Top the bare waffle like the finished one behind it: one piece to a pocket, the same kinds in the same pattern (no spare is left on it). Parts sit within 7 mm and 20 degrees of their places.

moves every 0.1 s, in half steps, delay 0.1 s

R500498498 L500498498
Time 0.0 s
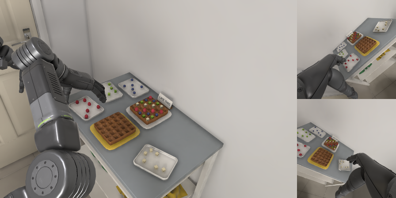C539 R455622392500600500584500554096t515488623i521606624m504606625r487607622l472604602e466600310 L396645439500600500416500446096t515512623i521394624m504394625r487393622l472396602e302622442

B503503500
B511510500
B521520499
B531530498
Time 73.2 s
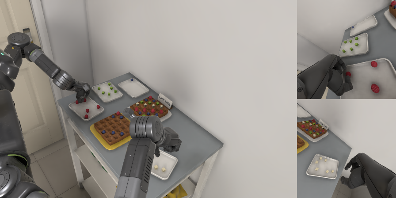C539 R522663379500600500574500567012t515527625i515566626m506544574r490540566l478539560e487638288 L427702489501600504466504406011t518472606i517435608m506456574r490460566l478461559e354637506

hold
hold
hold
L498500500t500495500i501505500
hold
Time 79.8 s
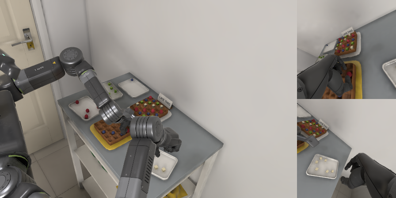C539 R522663379499600500574500567012t515527625i515566626m506544574r490540566l478539560e487638289 L487696435501600504466504406011t518472606i517435608m506456571r490459563l478461557e427631466

L441496563504500498500m500500502r500500502
L432500572504500498500l501500501
L428498576506500498500l501500501
L428496576e433486564
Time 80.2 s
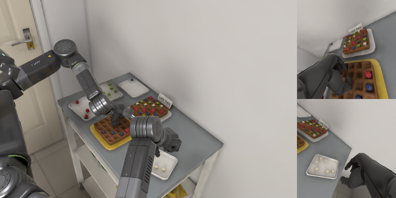C539 R522663379499600500574500567012t515527625i515566626m506544574r490540566l478539560e487638289 L475696448502600507466507406011t518472606i517434608m506457574r490459566l479461559e418628478

L430498574504500500500e429488558
L428498576504500500500e423494556
L428498576506500500500e419500554
L428502576506498498500e416502549
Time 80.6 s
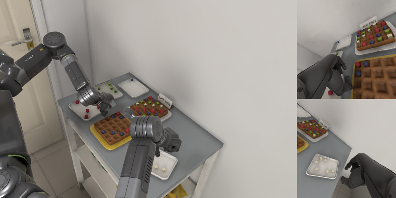C539 R522663379499600500574500567012t515527625i515566626m506544574r490540566l478539560e487638288 L460696464503599510466510407011t518472606i517434608m506457574r490459566l479461559e403626490

L436512568e422506540
L447518557504500500500
L468516536
L485510515
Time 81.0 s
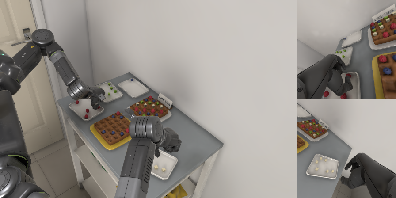C539 R522663379499600500574500567012t515527625i515566626m506544574r490540566l478539560e487639289 L448698477504599513466514407011t518472606i517434608m506457574r490459566l479461559e386627500

L494506502
hold
hold
hold
hold
